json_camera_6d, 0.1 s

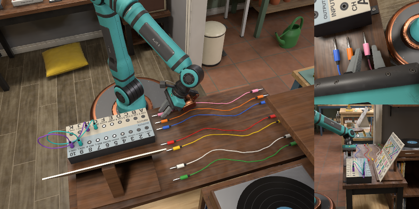R 25 37 1193, -52 68 52, -27 -71 65, 26. Camera 1726, -6 -67 -74
{"arm": {"position": [0.025, 0.037, 1.193], "rotation": [-0.809, -0.200, -0.552, -0.271, -0.707, 0.653], "gripper": 0.026}}

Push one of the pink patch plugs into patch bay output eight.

{"arm": {"position": [0.025, 0.037, 1.192], "rotation": [-0.811, -0.205, -0.548, -0.263, -0.709, 0.654], "gripper": 0.000}}
